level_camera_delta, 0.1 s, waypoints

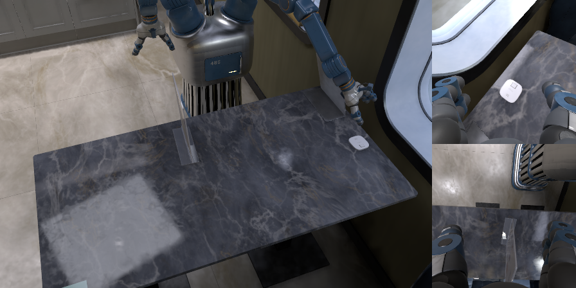R -249 915 1393, 0 100 0, 94 0 34, 115, tips 0 -72 116, 15 70 117, -15 70 117. L 569 1072 1205, 63 73 -26, -48 12 -87, 107, tips 0 65 116, 15 -64 117, -15 -63 117. Camera 2009, 0 72 69, 100 0 0

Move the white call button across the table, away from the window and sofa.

R500500500 L500500500501500500501t500500501i500500500m500499500
